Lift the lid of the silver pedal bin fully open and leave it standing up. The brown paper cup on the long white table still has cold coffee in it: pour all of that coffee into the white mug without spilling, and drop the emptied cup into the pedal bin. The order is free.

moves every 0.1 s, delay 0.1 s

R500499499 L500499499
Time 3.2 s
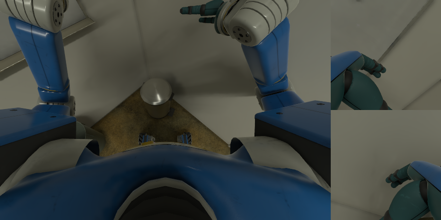C568 R524549352427530561568542560096t515488623i521606624m504606625e598583296 L440533366546520587589491455096t515512623i521394624m504394625e401591290 E499568

B499500504
B496501515
B492502530
B488503544
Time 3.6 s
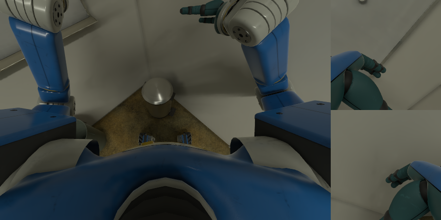C568 R524550352427530561568543560096t515488623i521606624m504606625e599583295 L440533366546520587589491455096t515512623i521394624m504394625e402591291 E499568

B484503556
L499498498 B482504566
B481504572
R500498499 L500498499 B480504575
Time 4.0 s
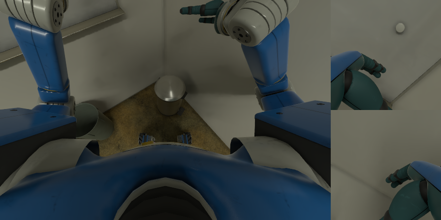C568 R524549352427530561568542560096t515488623i521606624m504606625e598583296 L440533366546520587589491455096t515512623i521394624m504394625e401591290 E499568

B479503575
B481503569
B484503561
B487503551
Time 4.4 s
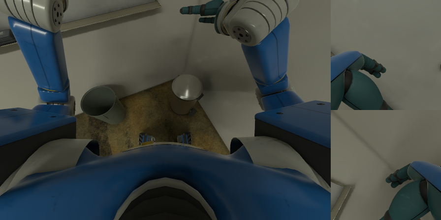C568 R524549352427530561568542560096t515488623i521606624m504606625e600583295 L440533366546520587589490455096t515512623i521394624m504394625e403591293 E499568

B490502538
B494501522
hold
hold
